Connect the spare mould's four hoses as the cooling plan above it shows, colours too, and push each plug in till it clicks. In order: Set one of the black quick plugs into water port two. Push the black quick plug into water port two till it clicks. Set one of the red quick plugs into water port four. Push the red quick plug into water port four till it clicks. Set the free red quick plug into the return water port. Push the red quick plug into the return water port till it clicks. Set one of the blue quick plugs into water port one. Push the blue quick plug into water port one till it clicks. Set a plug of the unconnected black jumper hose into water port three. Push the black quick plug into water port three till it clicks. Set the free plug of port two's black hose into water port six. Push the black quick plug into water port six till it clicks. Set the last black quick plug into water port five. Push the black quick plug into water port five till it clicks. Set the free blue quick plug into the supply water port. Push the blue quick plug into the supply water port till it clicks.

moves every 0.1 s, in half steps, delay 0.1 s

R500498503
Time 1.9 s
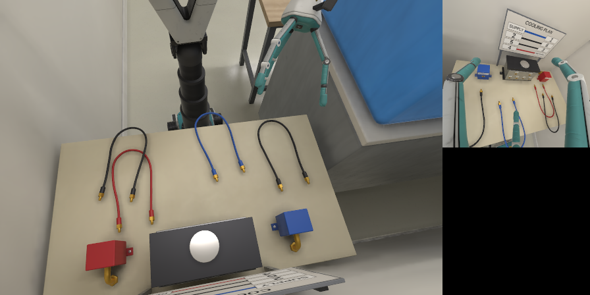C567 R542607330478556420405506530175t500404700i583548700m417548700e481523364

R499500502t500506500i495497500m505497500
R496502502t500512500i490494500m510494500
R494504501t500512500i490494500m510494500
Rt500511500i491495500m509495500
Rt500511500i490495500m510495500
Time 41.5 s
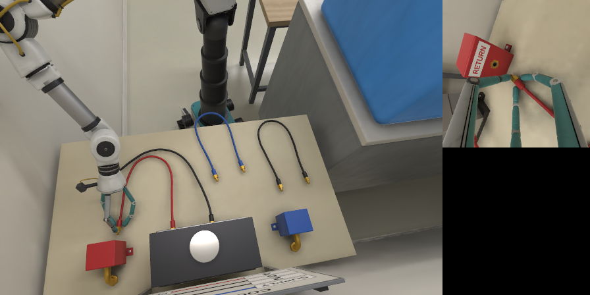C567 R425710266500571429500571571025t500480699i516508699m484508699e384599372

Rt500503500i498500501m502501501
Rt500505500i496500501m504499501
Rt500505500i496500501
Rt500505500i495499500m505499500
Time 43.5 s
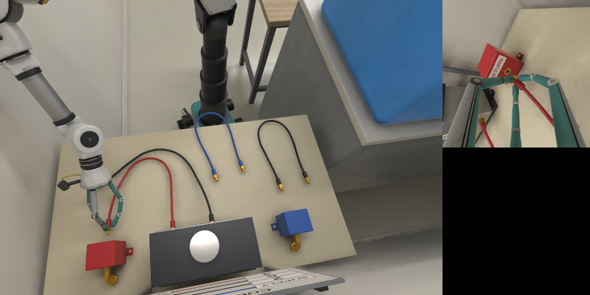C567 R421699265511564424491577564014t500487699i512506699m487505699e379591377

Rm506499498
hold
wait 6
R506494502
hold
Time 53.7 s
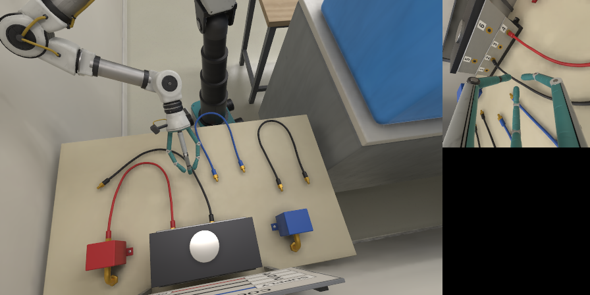C567 R489692315523567429479574563026t500480700i517510700m483510700e390617373

R592530551509494502500
R566544527506496502500e547556486
R538548507
R517536498
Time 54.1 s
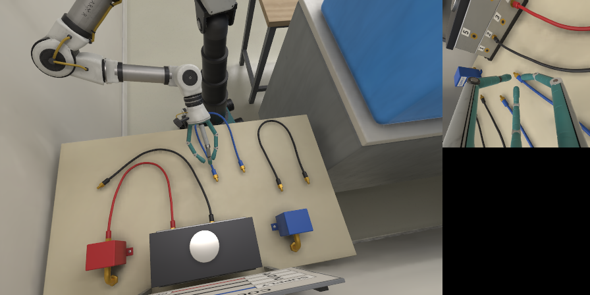C567 R503698322524570433476571566026t500480700i517510700m483510700e399629371

hold
hold
hold
hold
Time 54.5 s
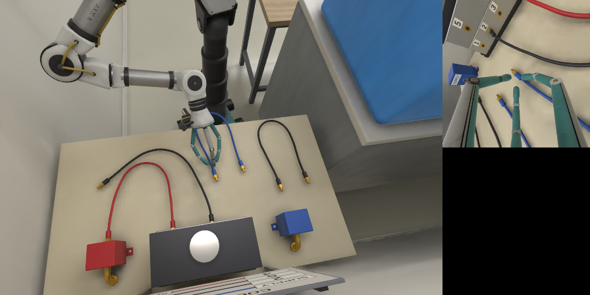C567 R504701322524571433476571566026t500480700i517510700m483510700e400630371

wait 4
R500498503
hold
R497500503
hold
hold
hold
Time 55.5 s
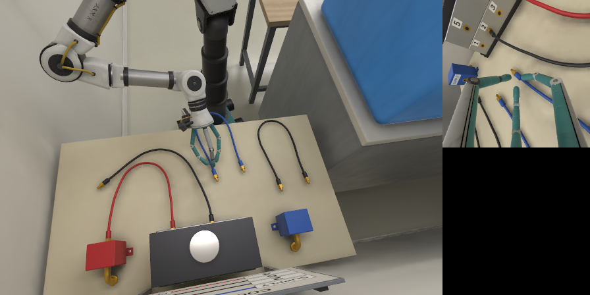C567 R504702322524571433476571566026t500480700i517510700m483510700e399630371

hold
R506508487
R511518470500502500500
R515528458
R518534458
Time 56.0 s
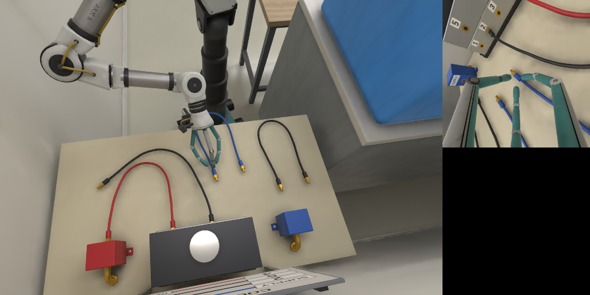C567 R504704319524571433476571567026t500480700i517510700m483510700e401631370

R515536468
R509534479
R505524491
hold
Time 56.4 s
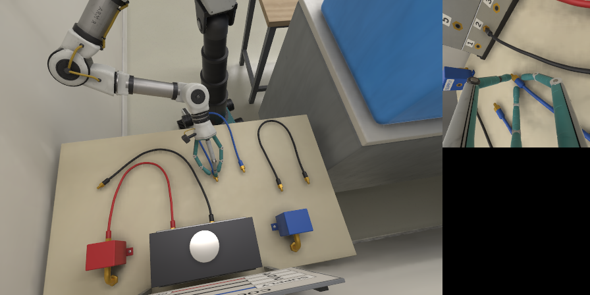C567 R506709313523571433477571567026t500480700i517510700m483510699e404633369

Ri500501500
Rt500503500i497501501m502500501
Rt500505500i496500501m504500501
Rt500505500i496500501m504500501
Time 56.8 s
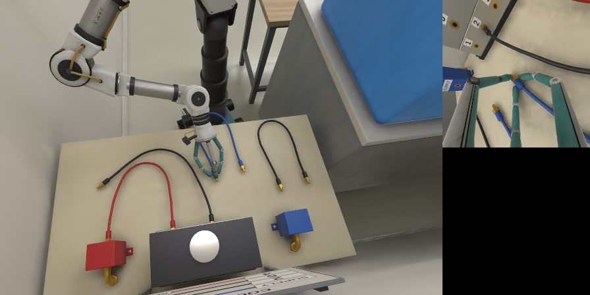C567 R506710313523570433477571567021t500482700i515506699m485507699e404634370

Rt500505500i495500500m505499500
Rt500501500i498501500m502501500
Rt500504498i494499498m506499498
hold
Rm505499498
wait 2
R502478501
R505456494500502500500
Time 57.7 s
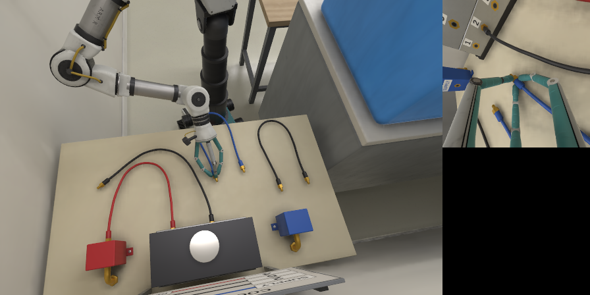C567 R506710313524570433477571567015t500486699i513505699m488505699e404633369

R517438470497508500500
R532438444494514498500t500501500
R545454418491518498500
R552470400490522497500m506499498
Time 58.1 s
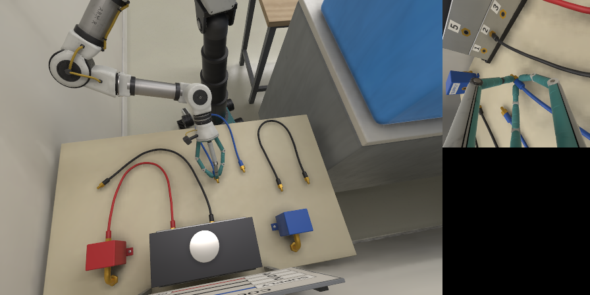C567 R509702307521569431480572566014t500488698i513506699m487506699e408634366

R550482399491522498500
R544488404491518498500
R534492417493512499500
R522496431
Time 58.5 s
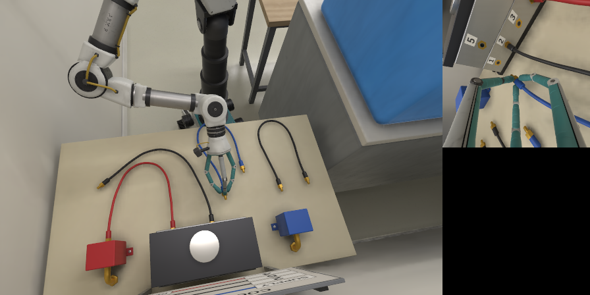C567 R516699291514566426488575565014t500488699i513506699m488506699e420639361

R515496443497504500500
R510494452t500500501
R507496469
R504496485i494499498m505498499
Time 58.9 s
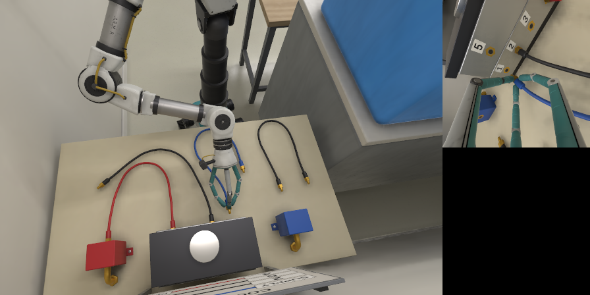C567 R519699281512565425490576564014t500487699i513506699m488506699e424639358

Rt500501499
R502496501
Rm506498498
hold
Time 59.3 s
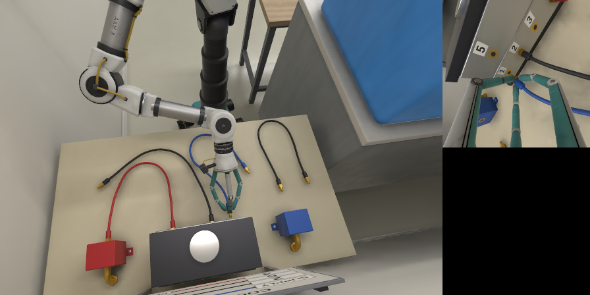C567 R519699280512565425490576564014t500488699i513506699m487506699e424639358

hold
hold
hold
R502500491t500501500i491497497m509497497
R504502483t500502500
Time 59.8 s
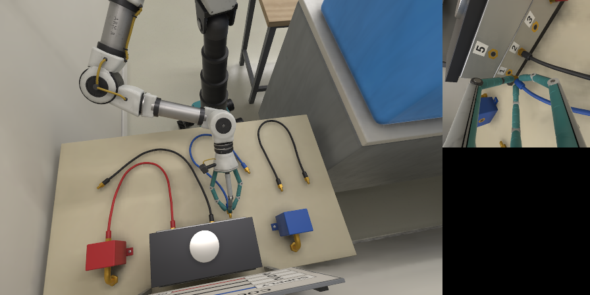C567 R519699279512565425490576564014t500488699i513506699m488506699e425639358

R505502478
R505500478m509497497
R505498481501502498500
R504496483
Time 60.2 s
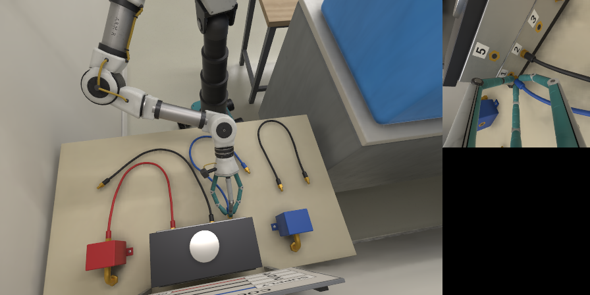C567 R520700275512565425490576564013t500488699i513506699m488506699e426639357

R505496481
R505496478500502500500m508496497
R502496481
hold
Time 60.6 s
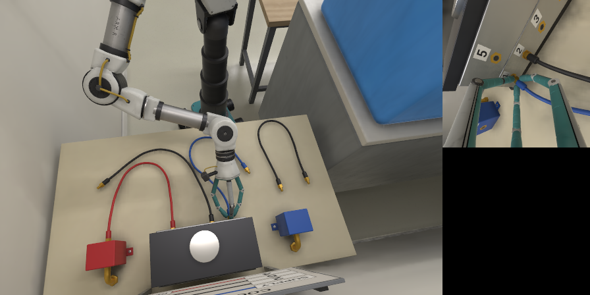C567 R520700274511565425491576565015t500489699i513509699m488509699e428639356

hold
hold
Rm507492498
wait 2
R501496486i490492496m509491496
R501496483t500501499m510491496
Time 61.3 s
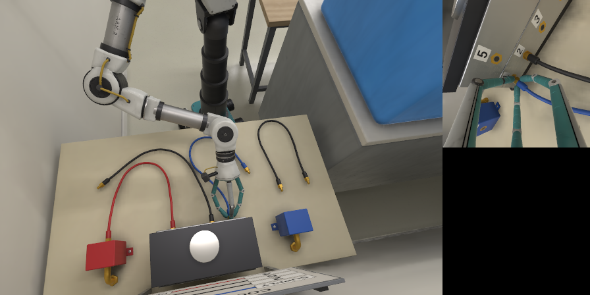C567 R520700273511566425491575565015t500489699i512509699m487510699e428638356

hold
hold
Rt500501500m511493496
Ri489493496m512494496
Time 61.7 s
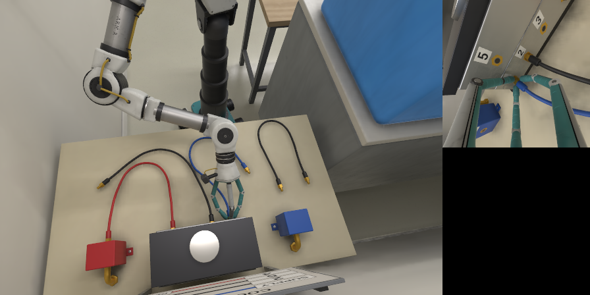C567 R520700272511565425491576565013t500491697i513506699m487507699e428638356

Ri488498497
R501498496i488500497
hold
Ri489502497m512492496
hold
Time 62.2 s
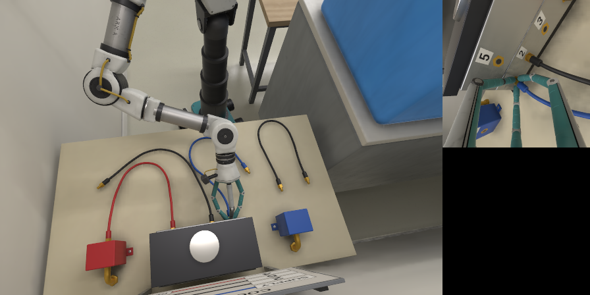C567 R520699271511565425491576564011t500492697i511504698m487508699e428638356

hold
hold
R502498501t500499501i494500499m506496498
R499498507497500500500t500499500i500499500m501500500
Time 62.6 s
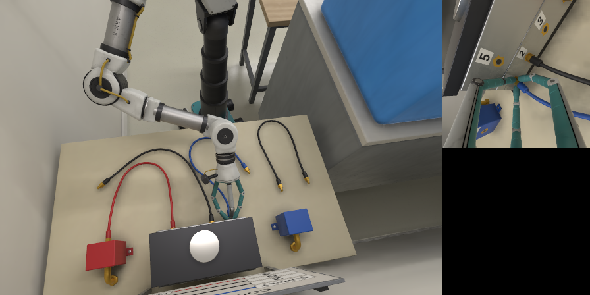C567 R520699271511565425491576564011t500492697i511505698m486508700e428638356

R498502519488500498500i501500500m499500500
R496506530477500497500t500498500i501501500m499501500
R495510547470500496500t500498500i502502500m499501500
R494512559465498495500t500497500i502502500m498502500
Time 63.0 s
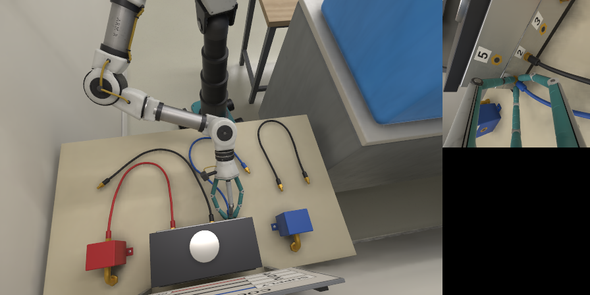C567 R519700274512558419492582557016t500490697i513506699m484509700e426641359

R495512563464498494500m499501500
R495512560463498496500t500499500
R496514546461498494500t500497501i501502500m501499499
R499514530464498494500t500495502i501502501
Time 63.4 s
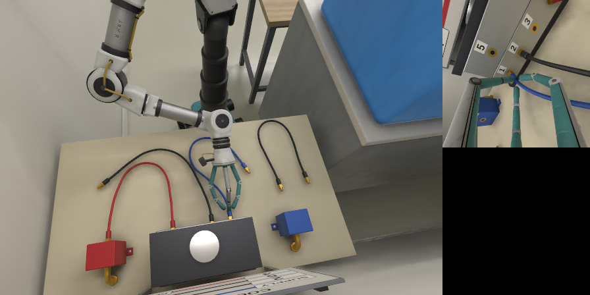C567 R518701283514540410494592540020t500487697i515507699m483510700e424647366

R500512513473498496500t500495502i501502501
R502510504t500500501i499500501m502499500
R503504500491500498500t500504500i496498500m503498500
R503502500494500498500t500505500i495498500m503498500
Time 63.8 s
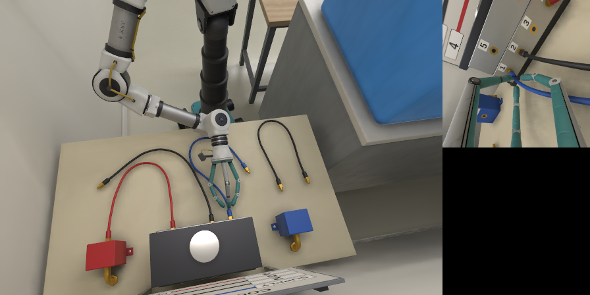C567 R518702284515529405496596529019t500485699i514508700m486509699e426649368

R501500498496500499500t500504500i495498500m504498500
R500500500496500499500t500504500i496498500m503498500
R500498500t500505500i496497500m503498500e501496493
R500498500496500499500t500505500i495497500m503498500
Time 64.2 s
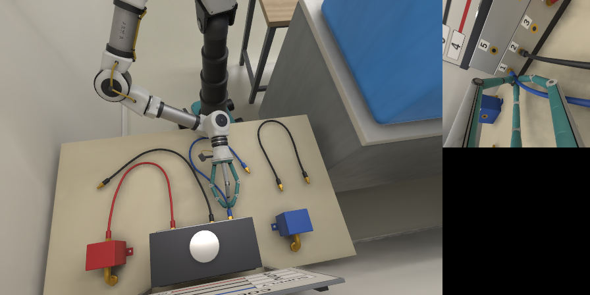C567 R519703283515526405496596526010t500489700i510506700m490506699e426650369

R500498500t500506500i495496500m503498501
R501498498496500502500t500502499i494496499m504498500
R502492494497500500500i498498499m504497500
R503486487m505497500
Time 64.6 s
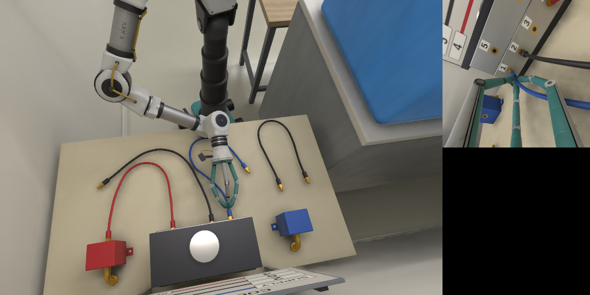C567 R519702283515525404496597524007t500489700i509506701m493504700e427650368

R502482481
R502484476m506496499
R502486468t500503499i493494497m506496497
R501490460t500510496i484489493m513491493
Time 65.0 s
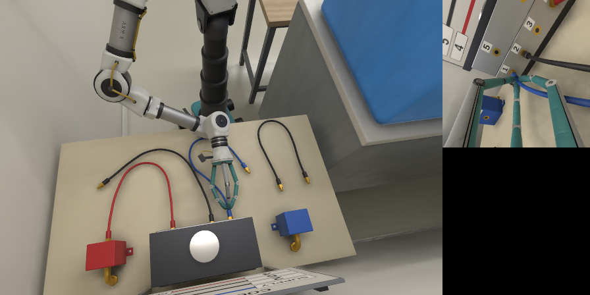C567 R519701281516525404496597524005t500491699i510507701m497504699e427649367

R501488457t500515494i477486489m518487491
R500490452t500509497i484490494m511491496
R501492454m512491496
Rt500509497i483489494m513490496
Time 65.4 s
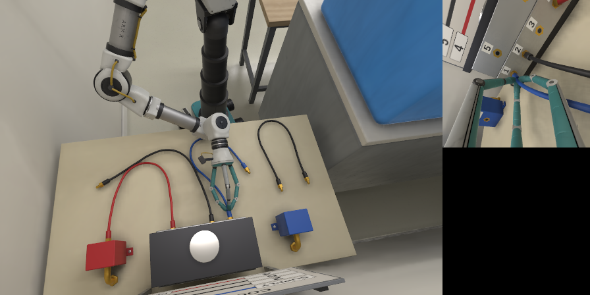C567 R519700280516525404496597525004t500493698i510508699m497505697e427649367

hold
R498492465t500506498i486490495m510491497
Rt500507498i485489495m511491497
Rt500508498i484489494m512490496
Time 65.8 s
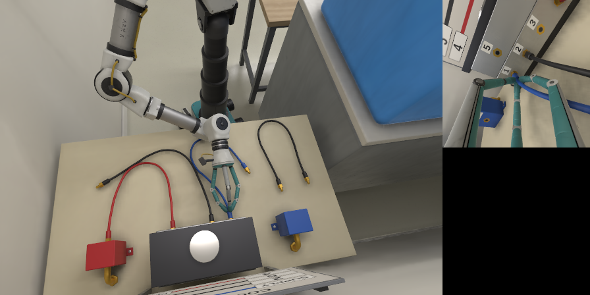C567 R519700279516525405496597525004t500493698i510508699m496505697e427648366

Rt500509497i482488493m514489495
Rt500510497i481487493m515488495
Rt500511496i480486492m516488494
Rt500512496i478485491m518487493
Rt500513495i477484490m519486492
Rt500514495i476484490m520485492
R495492471t500515494i475483489m521485491
R498494483
R498496493
R500498503
